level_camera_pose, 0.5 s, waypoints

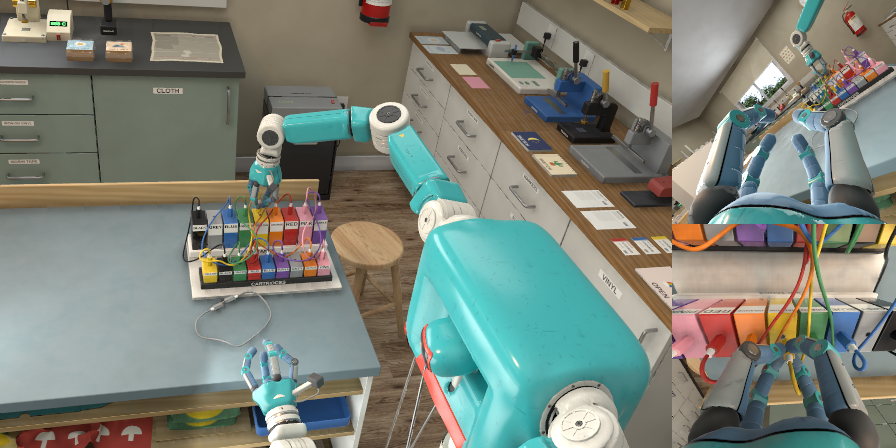R -78 971 1480, -7 100 1, -86 -7 51, 5, tips 0 -6 121, 12 0 122, 0 13 123, -6 0 122. L -20 940 920, -32 -25 91, 95 -1 33, 31, tips 0 22 123, 22 0 123, 0 -22 123, -22 0 123. Base. Camera 1123, 7 56 82, 99 -12 0
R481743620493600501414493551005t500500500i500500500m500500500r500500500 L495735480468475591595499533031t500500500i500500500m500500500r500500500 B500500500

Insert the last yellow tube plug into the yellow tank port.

R483743619493600501414493551000t500522483i466500471m500464469r533500469 L495735480468475591594500533031
